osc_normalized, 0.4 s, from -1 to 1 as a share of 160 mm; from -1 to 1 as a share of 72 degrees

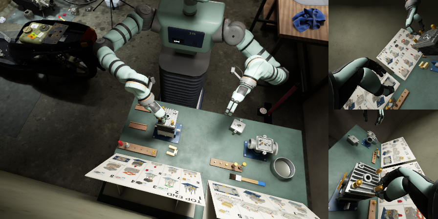R 597 -21 206, 0 -1 -100, 49 87 -1, 10, tips 13 28 104, 20 52 105, 6 48 106. L 508 258 242, 41 -13 -90, -86 26 -43, 37, tips 12 -14 105, 17 -64 105, 4 -64 106. Base. Camera 933 93 969, -45 -12 -89, -24 97 -1

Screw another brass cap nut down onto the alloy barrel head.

[-0.001, 0.004, -0.003, 0.000, 0.003, -0.657, 1.00, 0.008, 0.072, -0.024, -0.006, -0.034, -0.009, -0.005, -0.020, -0.011, 0.000, 0.000, 0.000, 0.000, 0.000, 0.000, 0.08, 0.000, 0.000, 0.000, 0.000, 0.000, 0.000, 0.000, 0.000, 0.000, 0.000, 0.000, 0.000]
